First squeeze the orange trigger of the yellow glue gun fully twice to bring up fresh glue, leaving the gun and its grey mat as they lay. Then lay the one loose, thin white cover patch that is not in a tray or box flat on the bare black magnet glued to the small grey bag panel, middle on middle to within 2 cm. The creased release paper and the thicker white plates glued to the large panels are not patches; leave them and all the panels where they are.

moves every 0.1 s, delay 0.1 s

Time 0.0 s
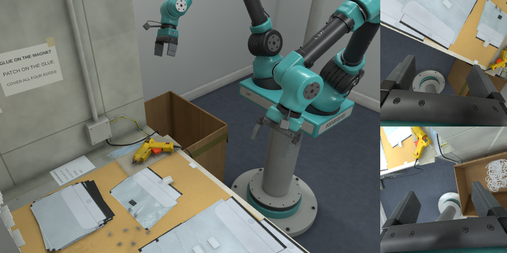C537 R470650583484585449439532573094 L556652430465592482420480556094

hold
R506502488496501501500
R516506469489503502500
R521510457487505503500
R520512454488506503500
R518513453490507503500
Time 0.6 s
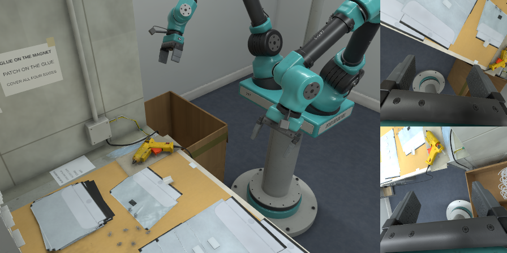C537 R476653569478576439442540571094 L556652430465592482420480556094

R514514454493509504500
R510513461497508503500
R505509476499505502500
R502505485500504501500
R502504487500503501500
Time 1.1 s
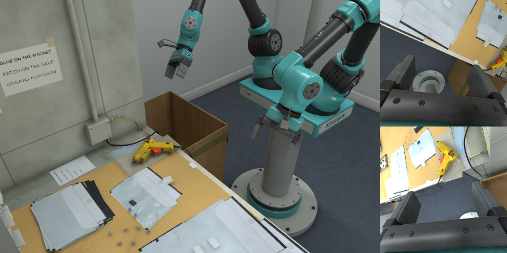C537 R482659550466569437449543575094 L556652430465592482420480556094

R501504487501503501500
R502504487501503501500
R502505487501503500500
R501508482502505501500
R499514470504510502500
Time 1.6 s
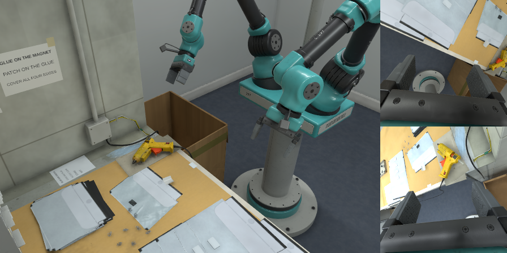C537 R482662543461570440453541578094 L556652430465592482420480556094

R499521461507513502500
R497523459508514501500
R495523462509514500500
R493523466509514498500
R491524469509514497500
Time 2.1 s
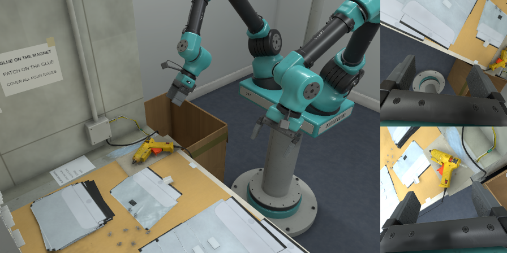C537 R480673523447576462474528592094 L556652430465592482420480556094

R490524472510514496500
R490523475509514494500
R489523477508513492500
R487524480508513491500
R486525483507513491500
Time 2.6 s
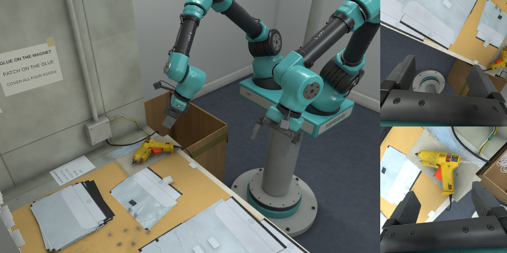C537 R475687509450586490501512599094 L556652430465592482420480556094

R486524485506512490500
R485524488505511488500
R488520491503509489500
R493511496
R498503499500501499500
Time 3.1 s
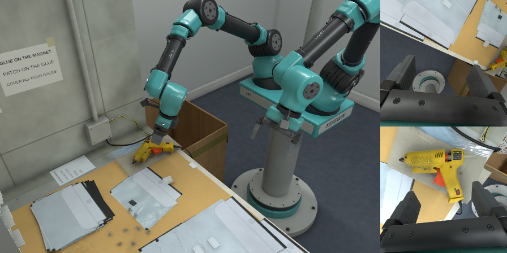C537 R468699502468594508522500597094 L556652430465592482420480556094

hold
R500500500
R499506501500500500496
R495522503500499500500
R492535504
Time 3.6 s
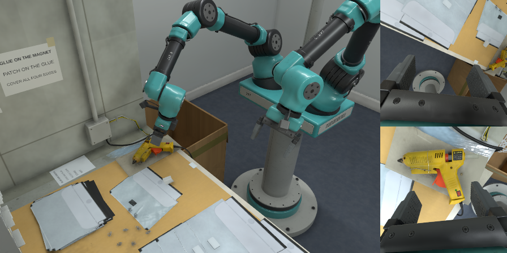C537 R467701502468594507522500597090 L556652430465592482420480556094

R493536503
R497530501
R499524501
R499517501
hold
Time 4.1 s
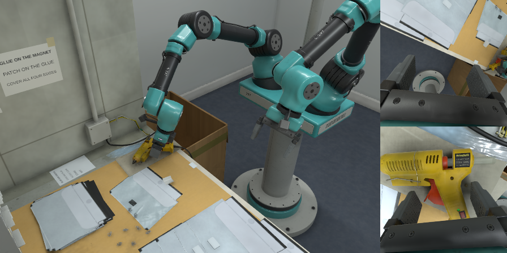C537 R465717504468594507522500598090 L556652430465592482420480556094

hold
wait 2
R500500499500500500460
R500500499500500500460
R500500500500500500460
R500500500500500500463
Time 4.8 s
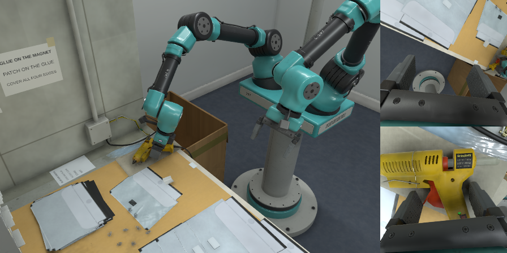C537 R464718504468594507522500598081 L556652430465592482420480556094

hold
hold
hold
hold
hold
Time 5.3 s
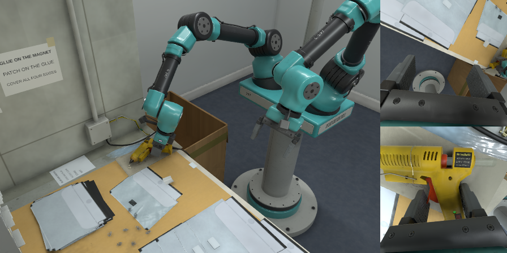C537 R464718504468594507522500598058 L556652430465592482420480556094

hold
hold
hold
hold
R500500501500500500521
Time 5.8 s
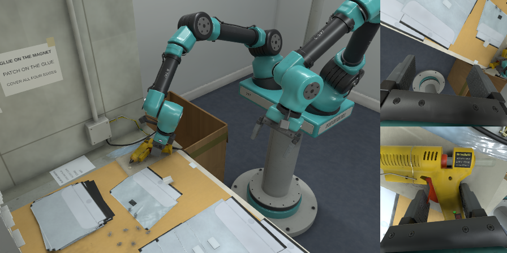C537 R464718504468594507522500598058 L556652430465592482420480556094

hold
R500501500
hold
hold
hold
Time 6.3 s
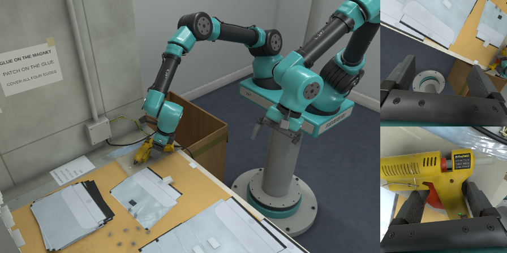C537 R464719504468594507522500598079 L556652430465592482420480556094

hold
hold
hold
hold
hold
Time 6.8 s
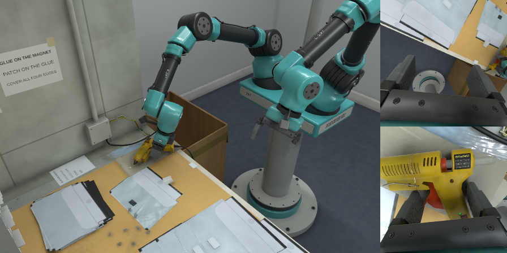C537 R464718504468594507522500598079 L556652430465592482420480556094

hold
hold
hold
hold
hold
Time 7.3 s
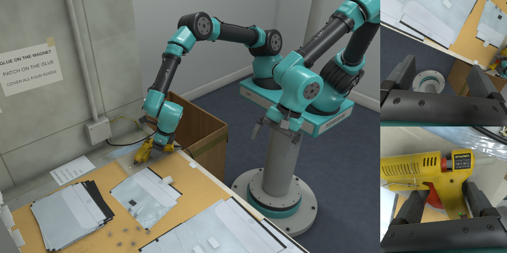C537 R464718504468594507522500598079 L556652430465592482420480556094

hold
R500500500500500500465
hold
hold
hold
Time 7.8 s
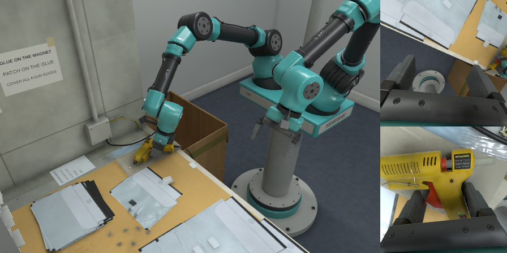C537 R464718504468594507522500598068 L556652430465592482420480556094

hold
hold
hold
hold
hold
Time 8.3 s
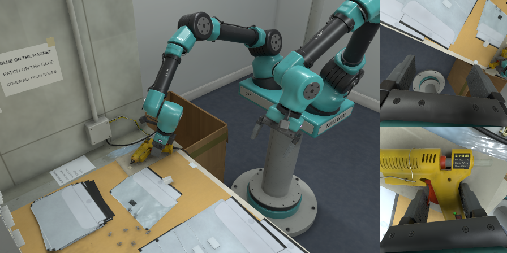C537 R464718504468594507522501598058 L556652430465592482420480556094

hold
hold
hold
hold
hold
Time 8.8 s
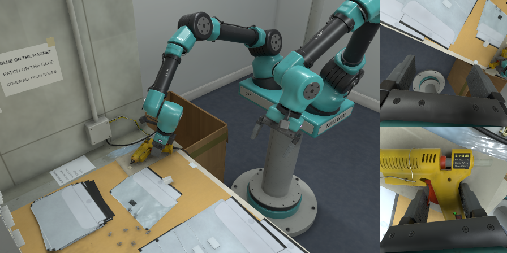C537 R464718504468594507522501598058 L556652430465592482420480556094

hold
hold
hold
R500500500501500500530 L500500500500500500462
hold
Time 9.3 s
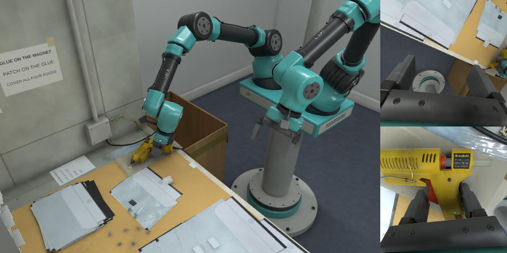C537 R464718504468594507522501598058 L556652430465592482420480556094

hold
hold
hold
hold
hold
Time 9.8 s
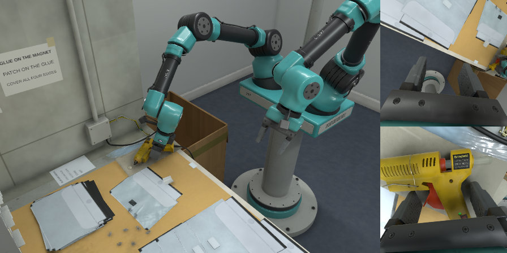C537 R464718504468594508522500598088 L556652430465592482420480556056

R500488500 L491508508499501500500
R500469500 L477519521497503500500
R504457504500498500500 L469527530495504500500
R510456510500496500500 L469527530495503500500
R516460516500495500500 L470526529495503500500
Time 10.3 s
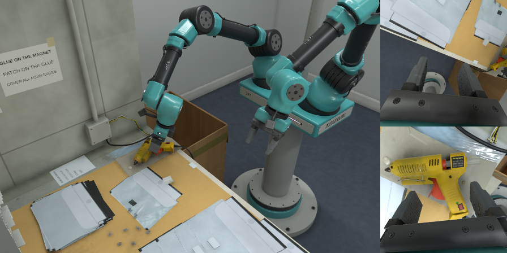C537 R465707504467594507521500598088 L548659438464591479422483560056

R520467521500495500500 L471525528496504501500
R522472526500495500500 L471526528496504501500
R522476531500495500500 L471526528496504501500
R523478535500495500500 L471527529496504501500
R523479538500495500500 L469529529495503500500
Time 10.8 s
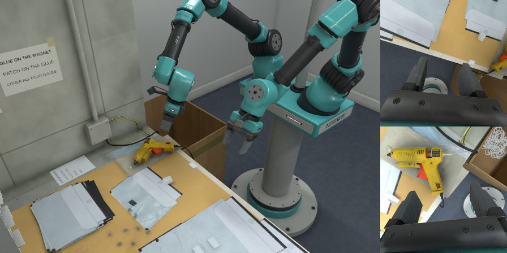C537 R476690517466594504511500599088 L532673453462589474426488566056

R522480542501494500500 L468531530495504500500
R518483546501494500500 L467531530495504501500
R515484549500494500500 L468532530495504501500
R509487551500495499500 L468534530495504500500
R505489549500495499500 L470535528495504500500
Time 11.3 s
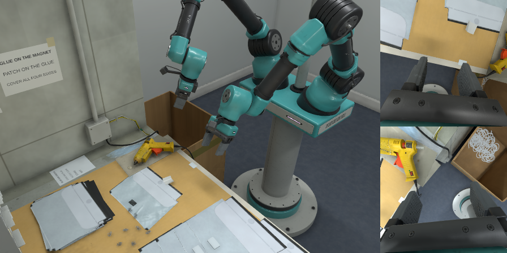C537 R487679540465594500500500600088 L515689470460586469431494572056

R502493534501496500500 L471537527495504501500
L474538524495504501500
L483527516497503500500
L494510506
R500500500
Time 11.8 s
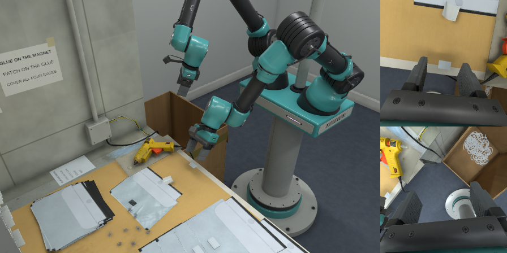C537 R488676554466594498495500600088 L501708484458583464436500577056

hold
hold
L500500500
L497506499500500500490
L490519496
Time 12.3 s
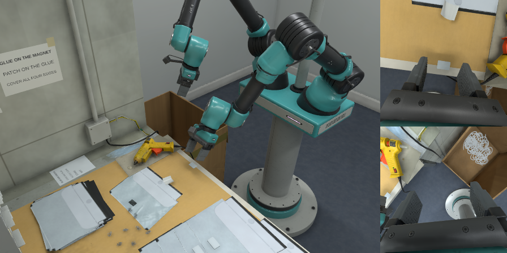C537 R488676554466594499495500600088 L501708484457583464436500577056

L487527495
L492524497
L498515499
L500509500
L500505500
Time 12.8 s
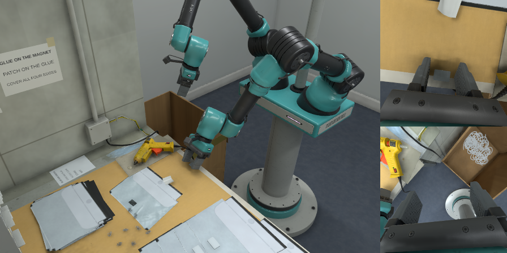C537 R489676554466594499495500600088 L497719482457583464436500577046

hold
hold
L500504500500500500482
hold
hold
hold
